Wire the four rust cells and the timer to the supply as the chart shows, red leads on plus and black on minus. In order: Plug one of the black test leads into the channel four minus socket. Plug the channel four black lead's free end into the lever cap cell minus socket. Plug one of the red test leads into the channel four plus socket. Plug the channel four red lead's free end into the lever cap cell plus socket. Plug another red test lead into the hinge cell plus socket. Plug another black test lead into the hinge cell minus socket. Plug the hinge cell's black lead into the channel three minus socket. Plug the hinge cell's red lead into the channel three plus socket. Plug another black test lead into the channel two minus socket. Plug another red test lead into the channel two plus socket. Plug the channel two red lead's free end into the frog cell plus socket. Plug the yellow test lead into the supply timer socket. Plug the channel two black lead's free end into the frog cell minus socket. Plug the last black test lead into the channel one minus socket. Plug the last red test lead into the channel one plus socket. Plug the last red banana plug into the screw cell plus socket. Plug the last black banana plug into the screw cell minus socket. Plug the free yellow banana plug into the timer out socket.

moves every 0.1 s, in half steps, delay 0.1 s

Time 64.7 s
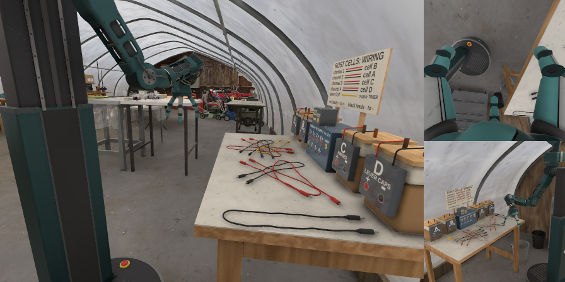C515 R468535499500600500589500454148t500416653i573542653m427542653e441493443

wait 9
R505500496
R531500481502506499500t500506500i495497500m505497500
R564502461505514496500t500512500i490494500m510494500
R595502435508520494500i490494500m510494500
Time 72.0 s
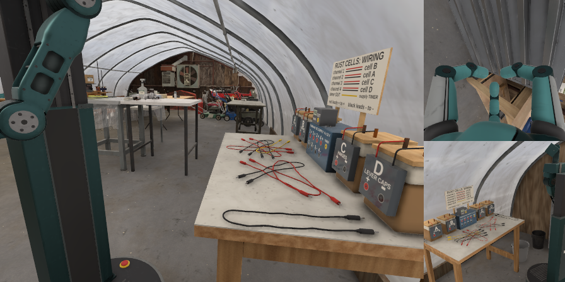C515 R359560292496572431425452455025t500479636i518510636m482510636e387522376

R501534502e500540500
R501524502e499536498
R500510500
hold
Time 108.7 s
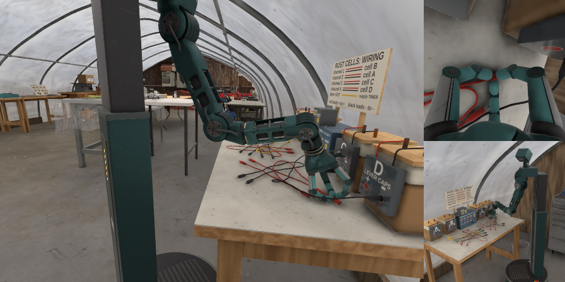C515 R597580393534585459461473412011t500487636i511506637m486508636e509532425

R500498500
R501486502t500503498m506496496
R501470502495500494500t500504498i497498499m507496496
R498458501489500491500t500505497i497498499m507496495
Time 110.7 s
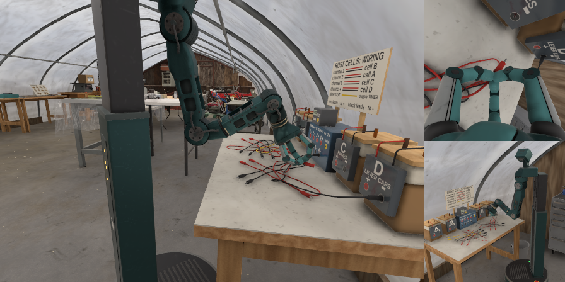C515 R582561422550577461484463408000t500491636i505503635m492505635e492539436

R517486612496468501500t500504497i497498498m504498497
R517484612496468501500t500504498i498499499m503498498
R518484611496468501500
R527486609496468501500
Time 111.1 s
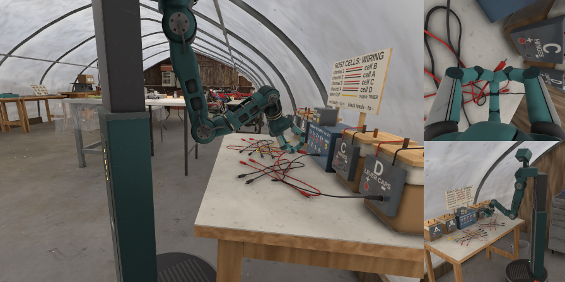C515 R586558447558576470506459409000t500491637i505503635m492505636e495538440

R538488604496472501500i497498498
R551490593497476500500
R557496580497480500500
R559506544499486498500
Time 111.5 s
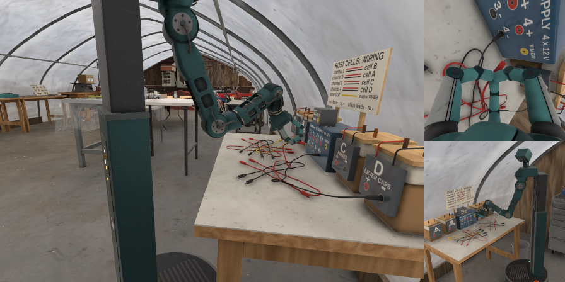C515 R595555469562575479524456414000t500491637i506503635m492505636e505535447

R557512512500492500500
R539508496
R522502495502498499500
hold
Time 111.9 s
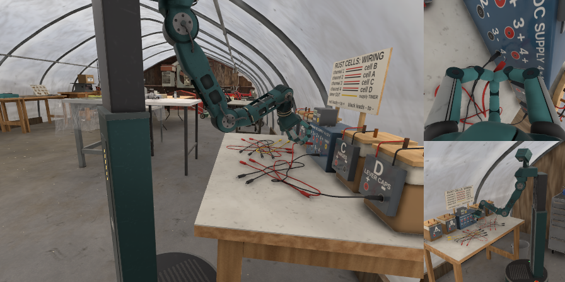C515 R605557473563575482529455415000t500491637i506503635m492505636e515530451

R502500499
R500500500
hold
hold
R504496499499504496500
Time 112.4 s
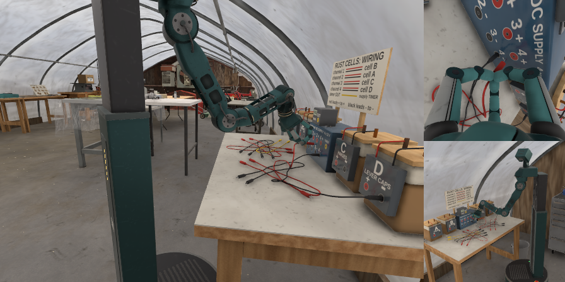C515 R606557472564575482529455415000t500491637i506503635m492505636e515530450

R509494498499506493500
R509494498499506493500
R507496496499506493500
R509498498
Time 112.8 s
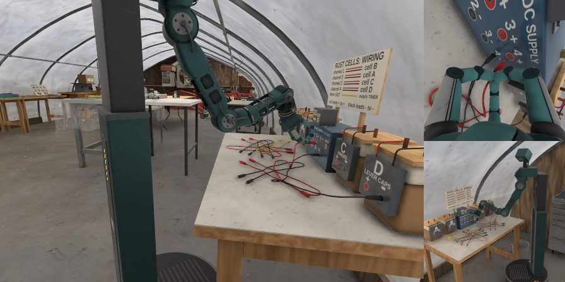C515 R608556472566572480524454415000t500491637i506503635m492505636e515530451

R512500498
R510500499
R507500499
R506500500
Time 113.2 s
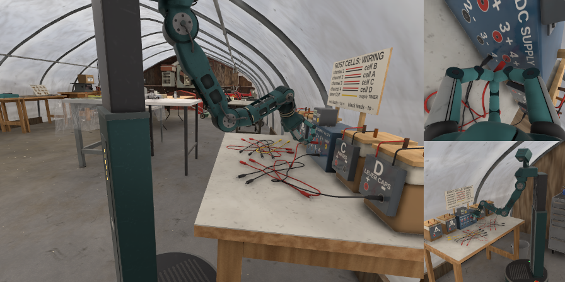C515 R610556471567571478522453415000t500491637i506503635m492505636e516530451

R504500499
R504500499
hold
hold
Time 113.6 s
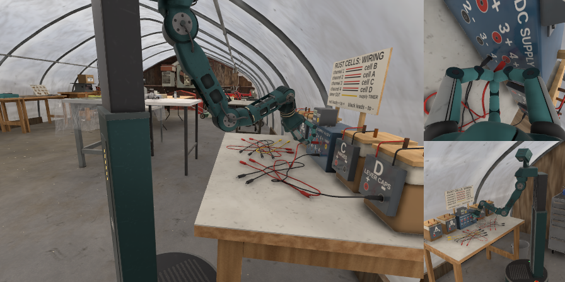C515 R610556471567571478522453415000t500491637i506503635m492505636e516529451

R510500499
R516500500
R520500499
R520500496
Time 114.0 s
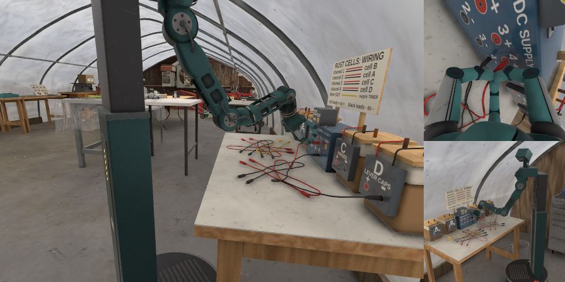C515 R611556472567571478522453415000t500491637i506503635m492505636e517529451

R522500495
R526500496
R533498496
R536500493
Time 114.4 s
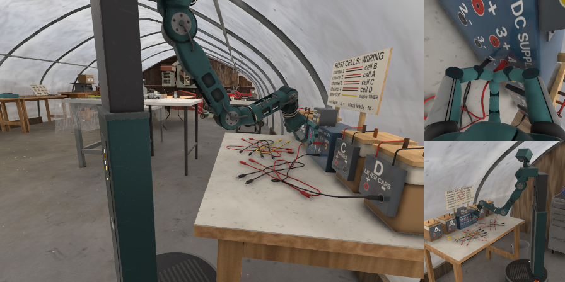C515 R613556471567571478522453415001t500490637i505503635m491505634e519528451

R530500493
Rt500506496i497498498m505497500
R506506492500502500500
R495506494
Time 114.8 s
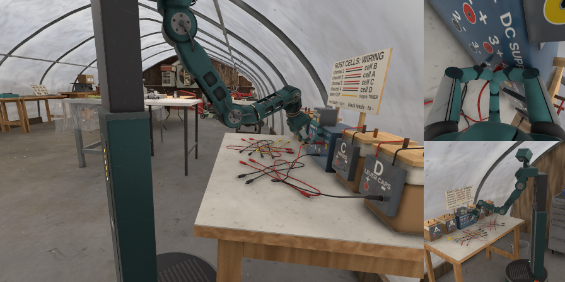C515 R616555472567571479522453415001t500489638i505503635m492505633e521526451

R488506495
R482508497t500507495i495497497m506497498
R485508497t500507495i495497496m506497497
Rt500504498i497498498m503498499
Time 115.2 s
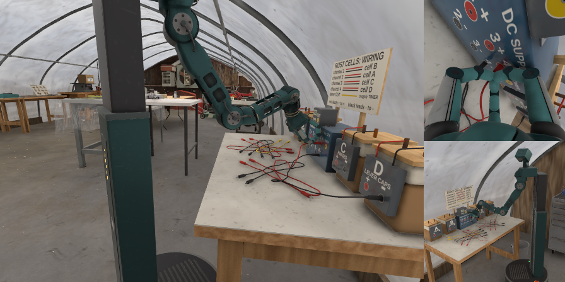C515 R614556471567571478521453414000t500491637i505503635m493504635e519528451

hold
hold
Rt500502498i498499498m502499499
Rt500496499i504502499m497502500
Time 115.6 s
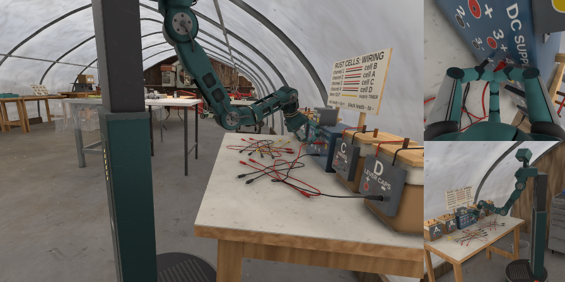C515 R613556472567571478521453414000t500492636i506503636m493504635e518528451

Rt500490500i510506501m491505501
Rt500489500i512507501m489506501
R500500500m489506502
Rm495503501
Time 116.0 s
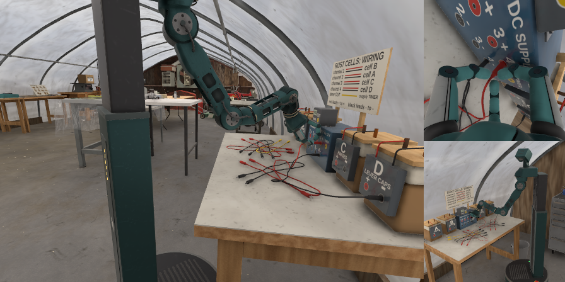C515 R613556471567571478522453414019t500482636i515509636m485509636e518528451

hold
hold
R494490502
R484474506
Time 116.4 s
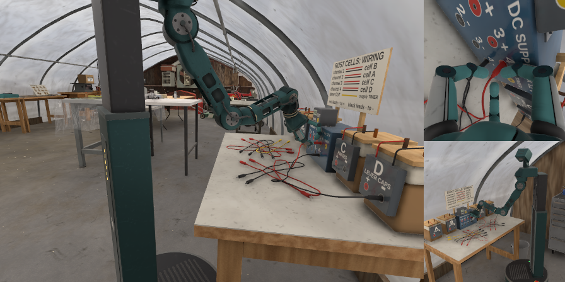C515 R613556471567571478522453414026t500479636i518511636m482511636e518528451

R463462503500504500500
R440458491501512502500
R424468473503520500500
R414488452503526500500
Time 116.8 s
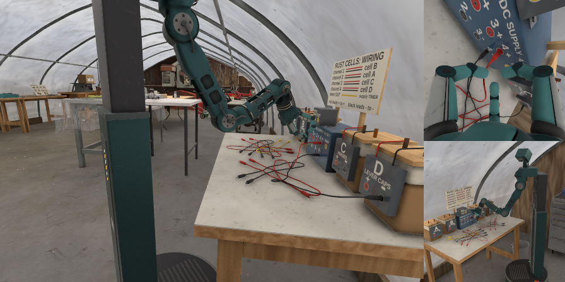C515 R603548470566571475517454413026t500479636i518511636m482511636e515530451

R419506432503532500500
R436514418504536499500
R456520409506538500500
R473524400506540500500
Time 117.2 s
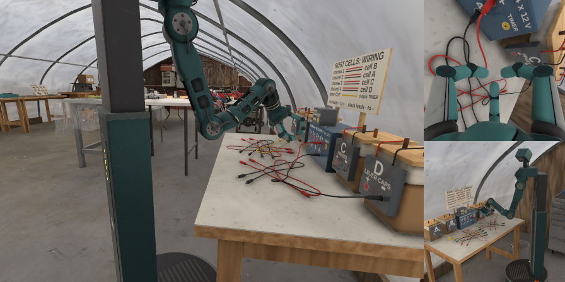C515 R587549454559572463495457410026t500479636i518511636m482511636e501536446

R483526396504542499500
R486526394503542497500
R486524394505542496500
R484524395505540496500
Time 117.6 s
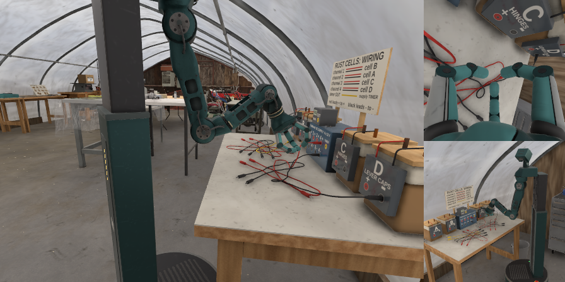C515 R583555431545573449467461414026t500479636i518511636m482511636e494538441

R484526395503538497500
R486526397503534497500
R487526401502530496500
R489528410500526497500
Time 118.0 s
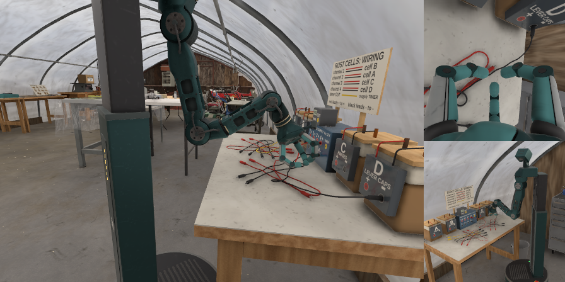C515 R579560407532574441443465425026t500479636i518511636m482511636e492539437

R491530431500518497500
R494532456500510497500
R496528477
R499516493
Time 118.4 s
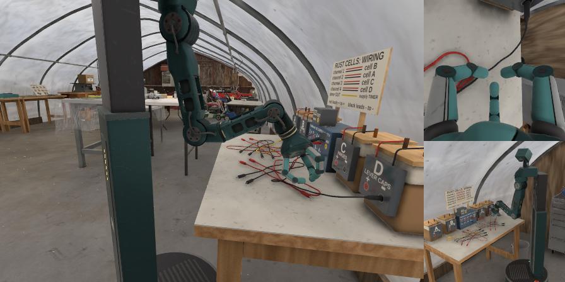C515 R577567394525575438434467433026t500479636i518511636m482511636e491539434

hold
hold
hold
R505508490497500500500
R510516481496500498500
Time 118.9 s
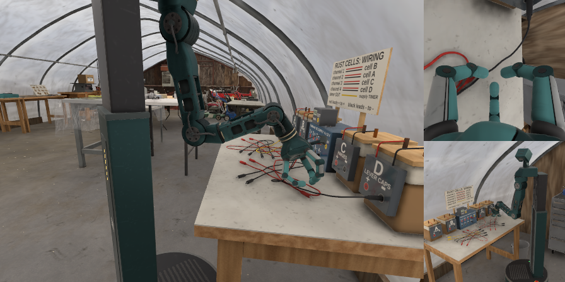C515 R577569393526574438434467433026t500479636i518511636m482511636e490539434

R512518477496500498500
R509518479496500498500
R505518488
R500518497
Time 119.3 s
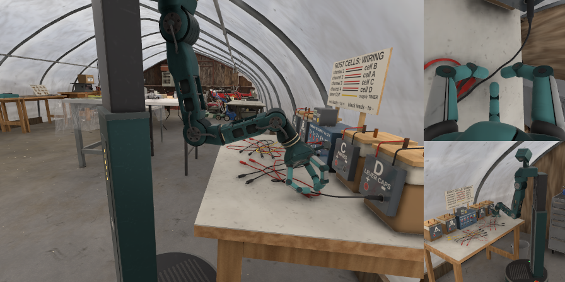C515 R579572389526572436434465434026t500479636i518511636m482511636e491539433

R498514501
R498510501
hold
hold
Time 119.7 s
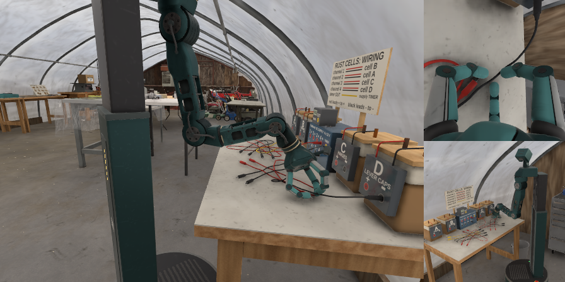C515 R579575388526572436434465434026t500479636i518511636m482511636e490539434

Rt500503500i498499500m502499500
Rt500505500i493496500m507496500
Rt500505500i491495500m509495500
Rt500504500i496497500m504498500
Rt500504500i496498500m504498500
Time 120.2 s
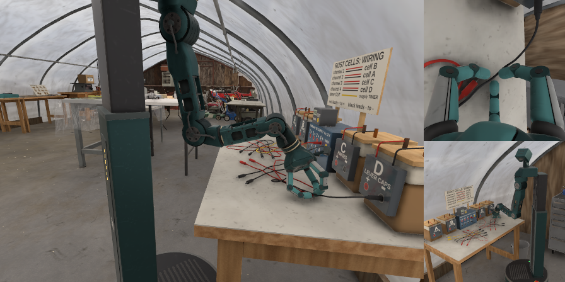C515 R579576388527572436434465434015t500484636i514508637m487508637e490539434

Rt500504500
Rt500500499i498499499m502499499
Rt500501499i496498498m504498498
Ri499499499m501499499
